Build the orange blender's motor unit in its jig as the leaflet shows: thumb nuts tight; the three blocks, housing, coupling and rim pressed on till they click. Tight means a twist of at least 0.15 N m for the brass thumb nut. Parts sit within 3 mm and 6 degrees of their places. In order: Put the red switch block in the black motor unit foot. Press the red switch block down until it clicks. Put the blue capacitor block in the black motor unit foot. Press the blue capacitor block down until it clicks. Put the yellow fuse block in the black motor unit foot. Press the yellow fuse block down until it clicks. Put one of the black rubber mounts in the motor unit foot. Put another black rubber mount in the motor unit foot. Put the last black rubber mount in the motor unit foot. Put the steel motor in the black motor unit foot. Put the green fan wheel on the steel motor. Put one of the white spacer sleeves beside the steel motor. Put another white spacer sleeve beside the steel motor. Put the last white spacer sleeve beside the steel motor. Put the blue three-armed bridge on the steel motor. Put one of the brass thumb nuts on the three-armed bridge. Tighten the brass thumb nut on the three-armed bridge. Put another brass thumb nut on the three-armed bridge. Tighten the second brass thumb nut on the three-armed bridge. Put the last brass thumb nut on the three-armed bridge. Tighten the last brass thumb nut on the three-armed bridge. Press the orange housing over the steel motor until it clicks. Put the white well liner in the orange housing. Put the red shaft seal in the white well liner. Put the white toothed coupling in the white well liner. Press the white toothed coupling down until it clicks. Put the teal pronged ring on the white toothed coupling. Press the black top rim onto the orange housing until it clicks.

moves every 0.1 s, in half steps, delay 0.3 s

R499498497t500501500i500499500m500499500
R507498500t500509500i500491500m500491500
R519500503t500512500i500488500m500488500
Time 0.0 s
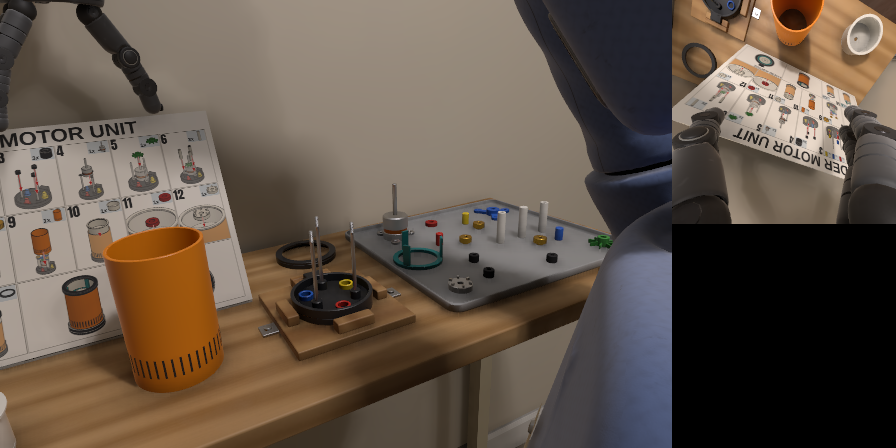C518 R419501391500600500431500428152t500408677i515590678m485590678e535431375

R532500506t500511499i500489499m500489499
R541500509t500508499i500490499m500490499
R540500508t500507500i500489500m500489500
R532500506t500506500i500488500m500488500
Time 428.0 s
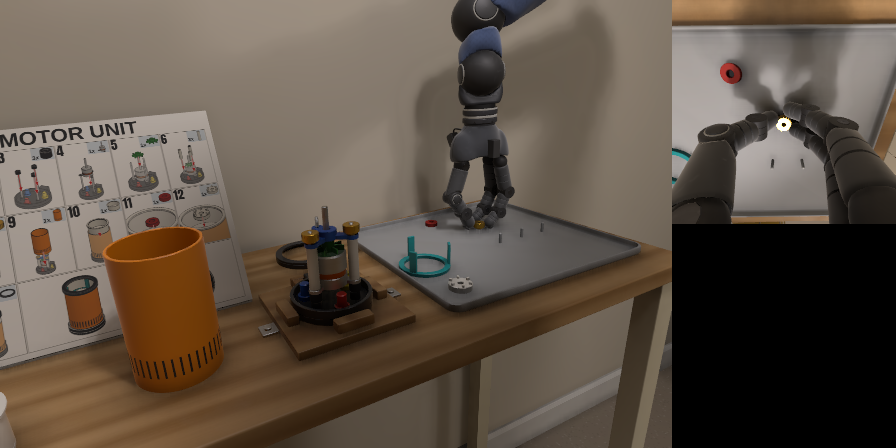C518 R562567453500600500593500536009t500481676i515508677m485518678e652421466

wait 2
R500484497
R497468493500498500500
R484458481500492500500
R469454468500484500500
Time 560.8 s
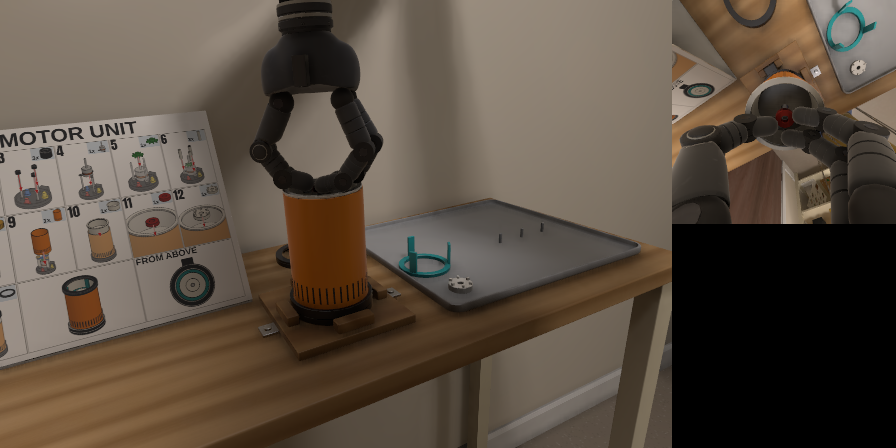C518 R492530380500600500599500485010t500481659i515519660m485507659e553403459

hold
hold
hold
hold
Rt500501500i500498499
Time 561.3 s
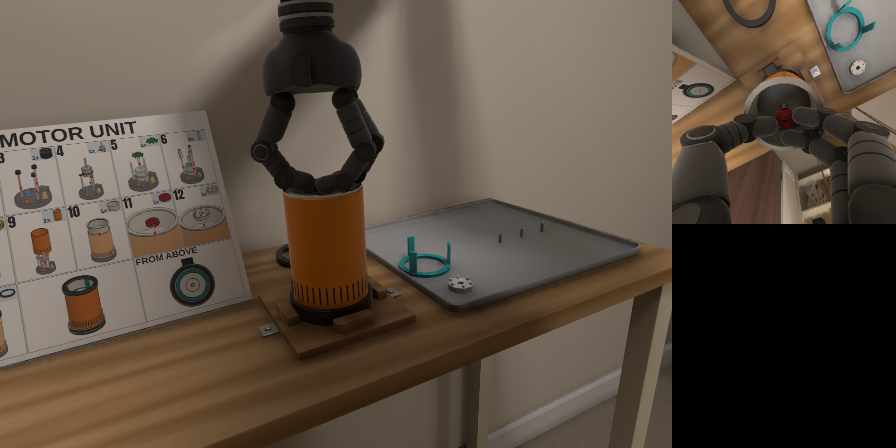C518 R493530380500600500599500485010t500481659i515519660m485507659e553403459

Rt500501500i500499500
Rt500498500i500502500m500502500
Rt500497500i500503500m500503500
Rt500495500i500504500m500505500
Rt500493500i500507500m500513501
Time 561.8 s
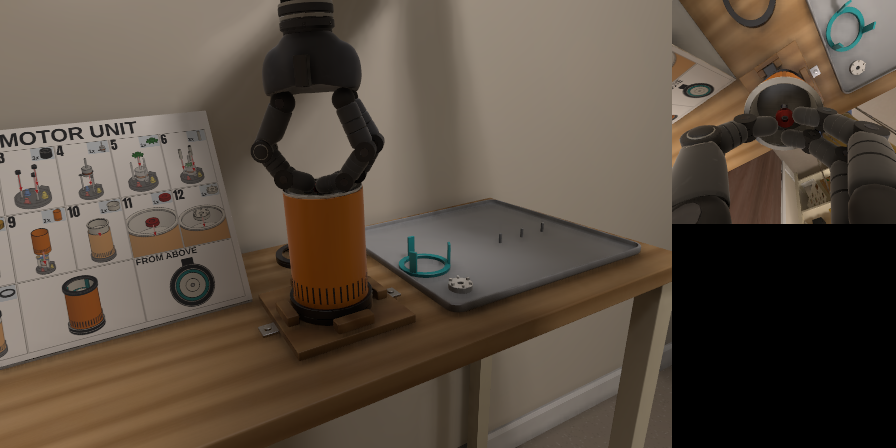C518 R493530380500600500599500485010t500481659i515519660m485507659e553403459

Rt500494500i500504500m500514501
Rt500495500i500501500
hold
Rm500504501
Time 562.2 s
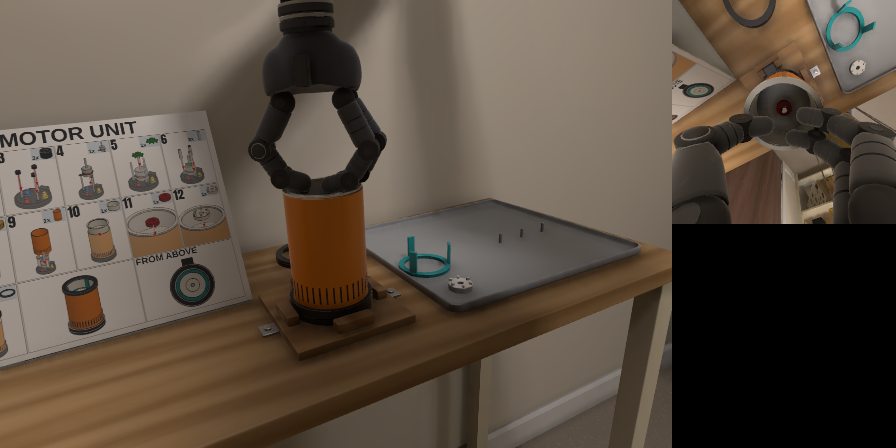C518 R493530380500600500599500485023t500475659i515525660m485516659e553403459

Rt500498501m500504501
hold
Rm500504501
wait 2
R501482496t500499501
R501464496e506470499
R500456497t500502500m500499500
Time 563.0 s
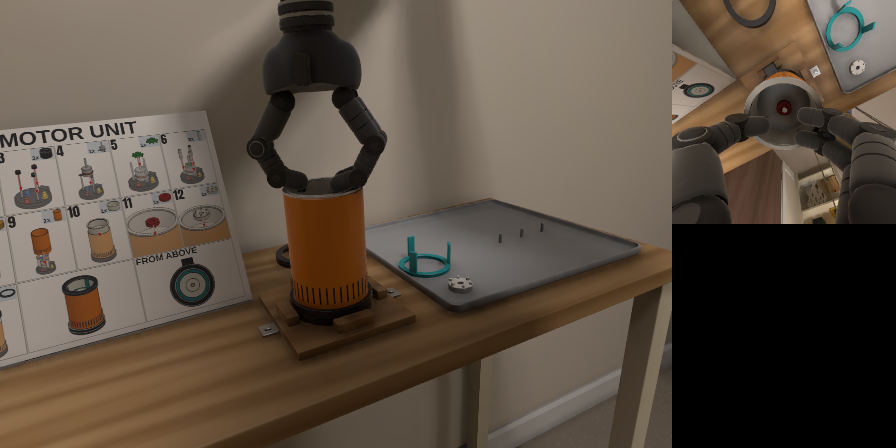C518 R493529380500600500599500485030t500472658i515525660m485524659e553403459

R500460497
R500476497m500498500
R500492497
hold
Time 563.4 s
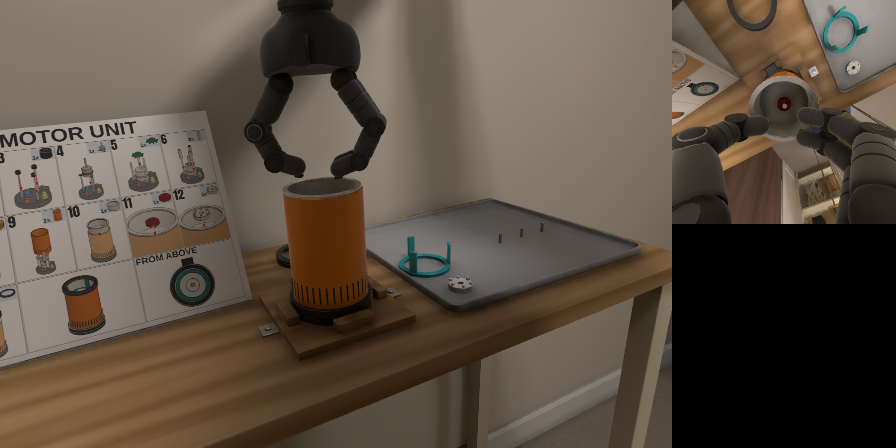C518 R493525380500600500599500485032t500471659i515525660m485527660e554398459

hold
hold
hold
hold
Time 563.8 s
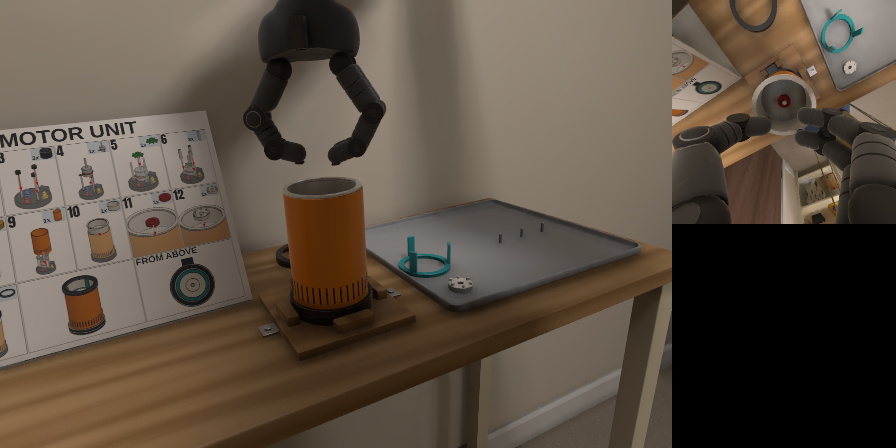C518 R493521380500600500599500485029t500474659i515525660m485525660e554396459

Rt500498503i500502503m500502503
Rt500486512i500516513m500516513
Rt500461520i500540519m500540519
Rt500448516i500551515m500551515
Rt500451505i500544505m500544505
hold
